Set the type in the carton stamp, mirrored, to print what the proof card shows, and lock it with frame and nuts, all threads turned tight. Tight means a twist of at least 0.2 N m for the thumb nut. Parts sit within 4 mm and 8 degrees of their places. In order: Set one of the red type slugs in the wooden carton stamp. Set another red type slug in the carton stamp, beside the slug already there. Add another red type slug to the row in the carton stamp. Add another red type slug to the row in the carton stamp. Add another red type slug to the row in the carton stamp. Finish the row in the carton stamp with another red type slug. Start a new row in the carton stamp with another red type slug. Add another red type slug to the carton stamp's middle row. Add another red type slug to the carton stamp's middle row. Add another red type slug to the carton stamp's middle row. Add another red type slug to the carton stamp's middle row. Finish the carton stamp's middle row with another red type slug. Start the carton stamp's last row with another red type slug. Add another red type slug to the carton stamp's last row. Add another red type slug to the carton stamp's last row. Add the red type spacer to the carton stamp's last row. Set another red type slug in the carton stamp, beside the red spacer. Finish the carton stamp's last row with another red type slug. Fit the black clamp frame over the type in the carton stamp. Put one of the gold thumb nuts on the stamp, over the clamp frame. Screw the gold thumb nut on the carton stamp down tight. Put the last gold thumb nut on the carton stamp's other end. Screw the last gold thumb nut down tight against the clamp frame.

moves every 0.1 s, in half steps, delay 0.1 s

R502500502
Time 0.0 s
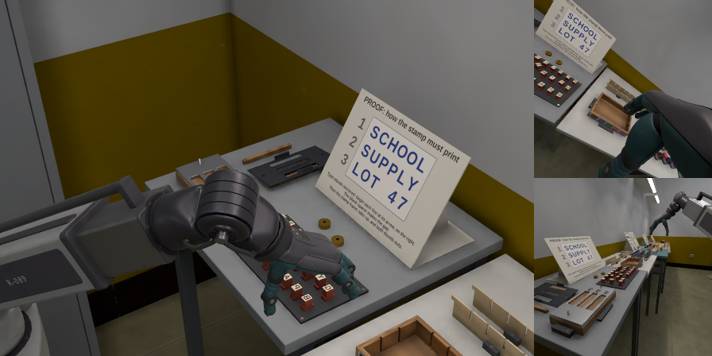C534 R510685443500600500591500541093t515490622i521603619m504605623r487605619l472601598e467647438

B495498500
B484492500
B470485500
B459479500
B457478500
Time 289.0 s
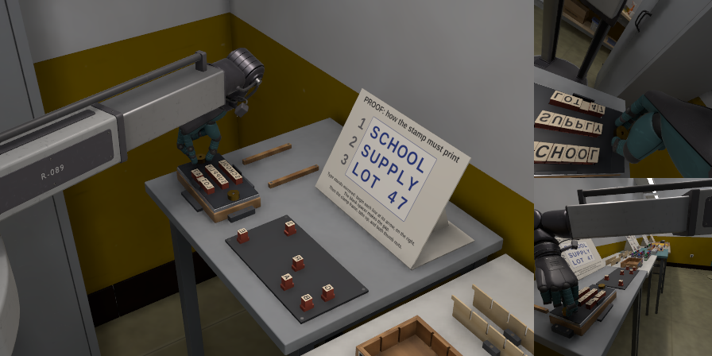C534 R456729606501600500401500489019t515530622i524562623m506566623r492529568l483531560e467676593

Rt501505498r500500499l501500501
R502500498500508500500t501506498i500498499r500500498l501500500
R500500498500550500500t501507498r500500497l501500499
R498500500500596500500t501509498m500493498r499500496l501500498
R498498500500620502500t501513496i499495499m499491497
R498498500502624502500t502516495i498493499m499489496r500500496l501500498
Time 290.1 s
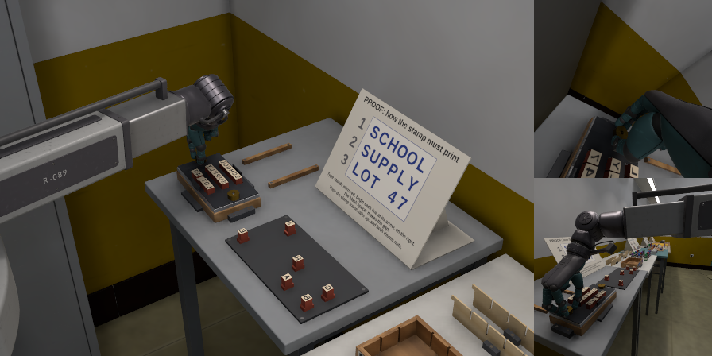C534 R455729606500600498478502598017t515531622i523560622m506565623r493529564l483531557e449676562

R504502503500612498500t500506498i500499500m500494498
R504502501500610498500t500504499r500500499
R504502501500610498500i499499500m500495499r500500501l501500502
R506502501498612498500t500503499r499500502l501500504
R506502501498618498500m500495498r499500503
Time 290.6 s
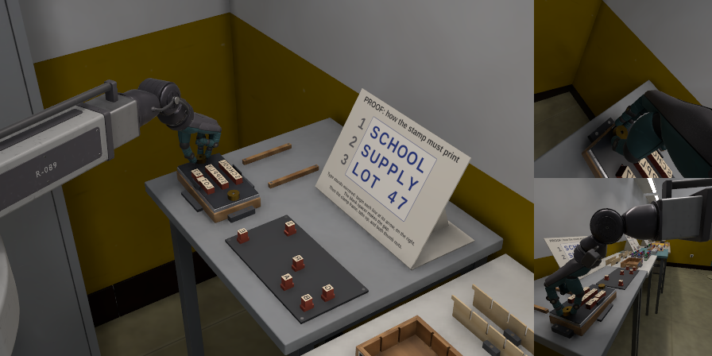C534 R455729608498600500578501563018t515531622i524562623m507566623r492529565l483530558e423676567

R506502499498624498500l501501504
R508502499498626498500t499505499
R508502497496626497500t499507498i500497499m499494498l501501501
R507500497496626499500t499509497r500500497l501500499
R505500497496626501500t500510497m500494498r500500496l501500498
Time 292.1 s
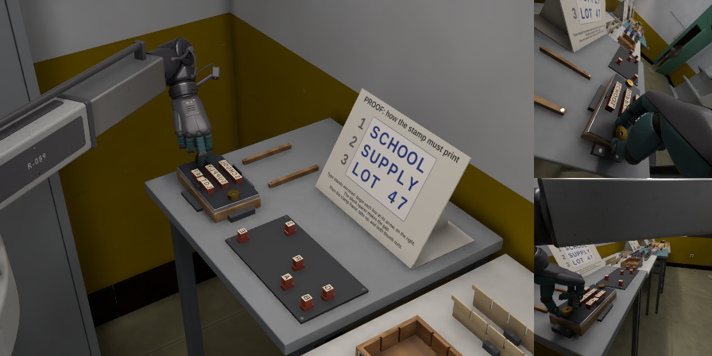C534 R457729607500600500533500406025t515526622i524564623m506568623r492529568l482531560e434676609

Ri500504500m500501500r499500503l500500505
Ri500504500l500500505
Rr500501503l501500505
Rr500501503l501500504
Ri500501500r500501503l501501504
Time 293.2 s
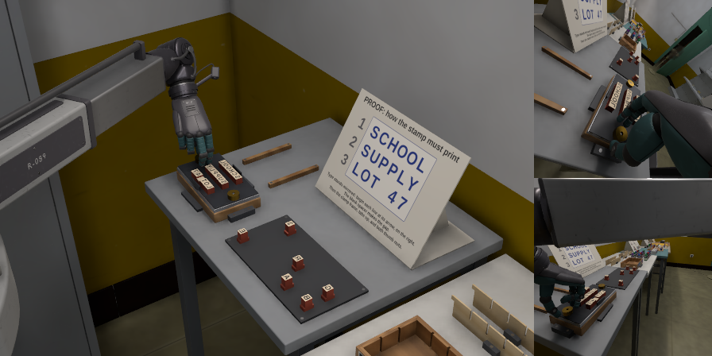C534 R457729607500600500544500410032t515524622i524571623m506571623r492531578l482532569e429676606

R496498499500376498500
R500498498502376498500
R500498498502376498500
R498500498502374498500
R498500498502374500500
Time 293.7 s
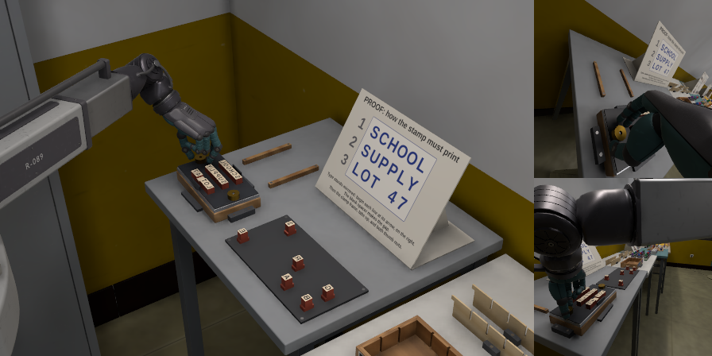C534 R457729607499600499599500487032t515524622i524571623m506571623r491531578l482532570e419676585

R498500498504378501500
R501498496504384501500
R503498496504390501500
R505498497504392501500
R505498497504392501500
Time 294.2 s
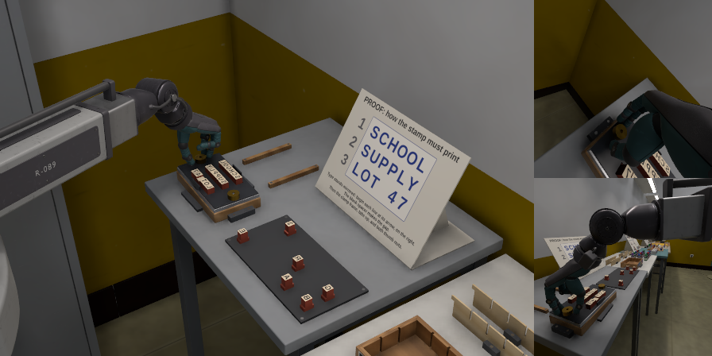C534 R455729607500600498559502581032t515524622i524571623m506571623r491531578l482532570e428676562

R504498499504386503500
R504498499504378503500
R504498499504376503500
R505498497502376502500
R505498497499374504500
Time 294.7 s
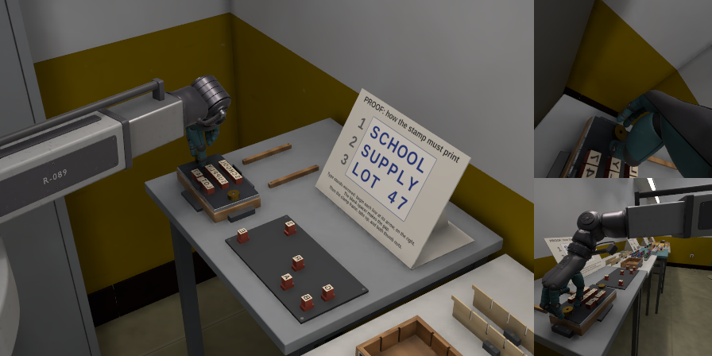C534 R456729606501600500461501592032t515524622i524571623m506571623r491531578l482532570e453676564

R504498499499374504500t500502500m500498500
R504498499500374502500t500505500i500497500m500495500
R504498499498378502500t500506500i500496500m500495500
R504498499498416502500t500505500i500496500m500494500
R504500501498464502500t500504500i500496500
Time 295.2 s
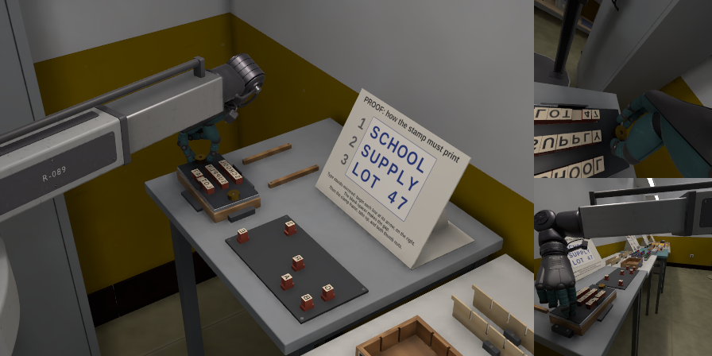C534 R456729606501600501400501505025t515528622i524569623m506567623r491531578l482532570e467676589

R502500498498492502500t500500499i500496500m500499499
R502500498498502502500t500504499i500499500m500496499
R500502500500540500500t501515495i499495499m500491497r500499496l501500498
R500500500500588500500t502524491i499491498m499486495l501499496
R500500498500616500500t502522492r500499496l502499496
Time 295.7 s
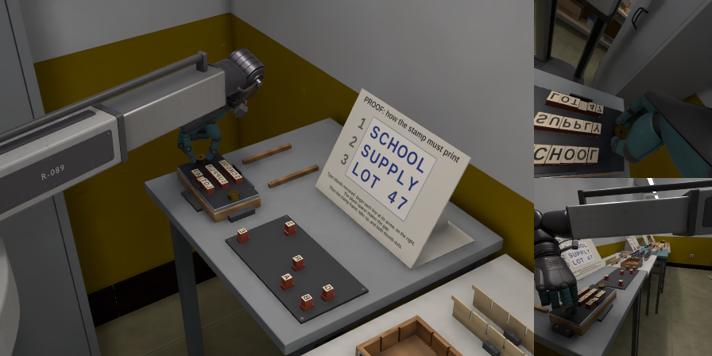C534 R456729606500600500400500499019t516530622i524564623m507565623r491531578l482532570e468677591

R500500500500624502500t501520493i499493498r500499496l502499496
R500500500502626500500t501517494i499495498m500489496r500499496l502500496
R500500502502626500500t500514495i499496499m500490496r500499496l501499496
R500500502502626500500t500513495i499497499r500499496l501499496
R502502502500626498500t500513496r500499496l500500497
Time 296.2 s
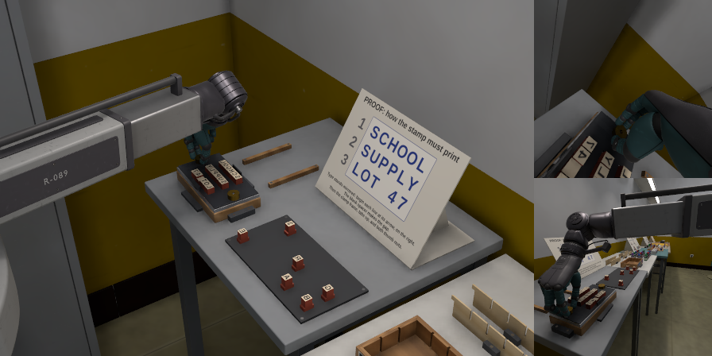C534 R456729606500600499452501588017t516531622i524563622m506565623r492530572l484531563e456676566

R502502500500620498500t500513496m500491497r500499496l500500498
R502500500502614498500t500514496r500499496l500500498
R504502501502610498500t500515495m500490496r500500496l500501498
R504502501500608498500t500514495i499496499r500500496
R504502501498610498500
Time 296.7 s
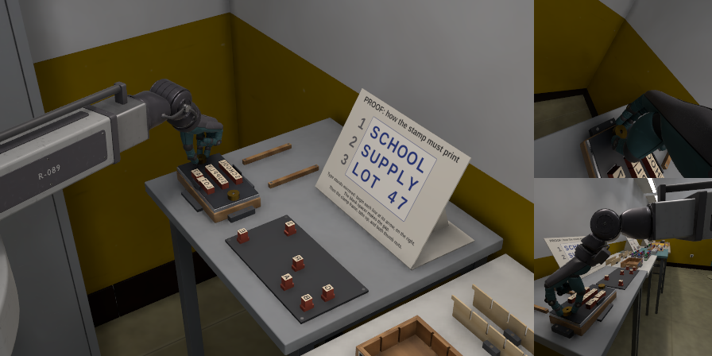C534 R456729607499600500553501585018t516531622i523563622m507565623r492528567l483530558e431676561

R506502501498618498500r500500497
R506502501498624498500
R506502499498626498500t500516494i500495499m499489496l501500500
R506502499498626498500r500501498
R506502499496626499500t500517494m499489496
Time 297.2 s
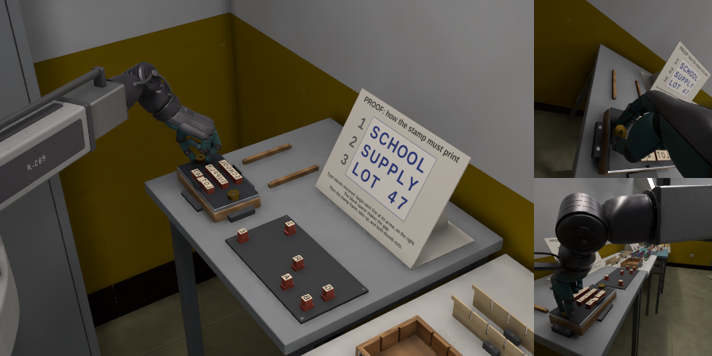C534 R456729607499600501600501496018t516531622i523563622m507565623r492528565l483531557e418676581

R504500499496624501500i499496499
R505500497496624501500
R505500497496610501500t500511497i499498500m499493498
R502500498498566502500t500503499i500499500m500498499r500500499
R502500498498524502500t500499500i501500500m500501500r500499500
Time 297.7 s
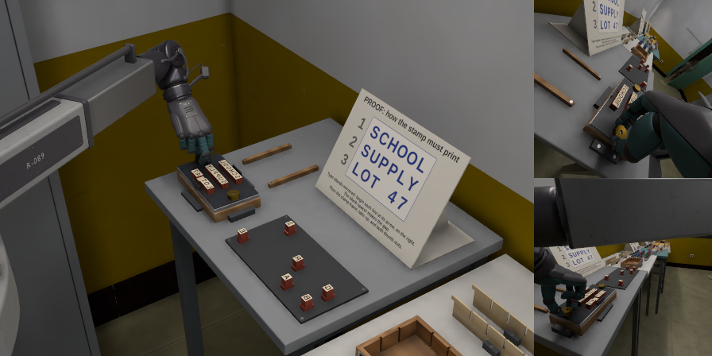C534 R457730607501600501543500410018t516531622i524563622m507565623r492529564l483531556e431677608

Ri500501500r499500500
Rt501499500i500501500m500501500r500500499
R502500498500500500500i500502500r500500499
Rt500497500i500504500m500504500
Rt500495500i500504500
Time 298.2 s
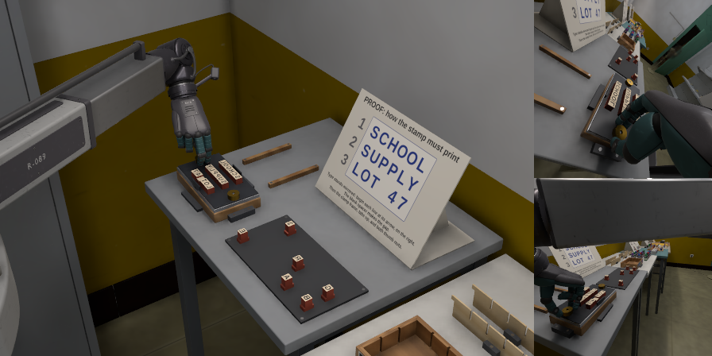C534 R457730607500600500533500406024t516528622i524565622m507568623r493528564l483531556e433677610

Rt500496500i500502500
Ri500502500r499501505l500499504
Rt500499500l499500509
Ri500503501r499503507l499500507
Rt499500500r499502507l499502509
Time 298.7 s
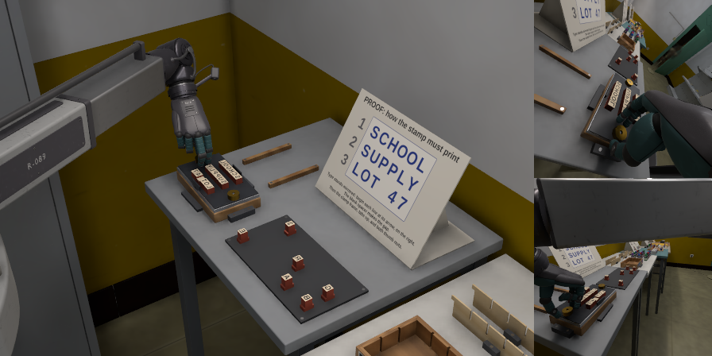C534 R457730607500600500533500406031t516524622i524569622m507571623r492529570l483530562e433677610

Rr500501507
Rl500502506
R502498500500486500500r500500502l500501502
R500498500502440500500l500500502
R500498500502398500500
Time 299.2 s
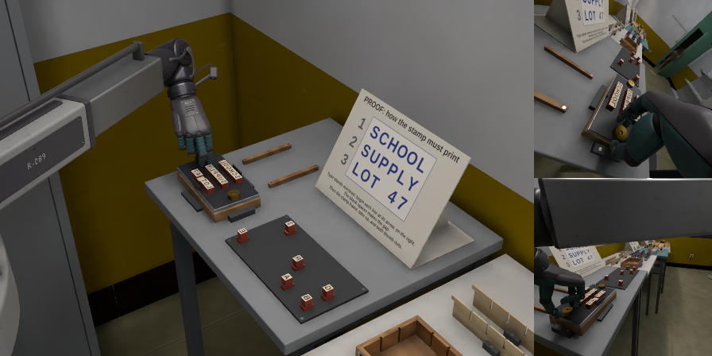C534 R457729607500600500541500409032t515524622i524571623m507571623r492531578l482532570e432677609

R498498498500378500500
R500500498500376498500
R500500498502376498500
R498500498502374500500
R498500498502374500500
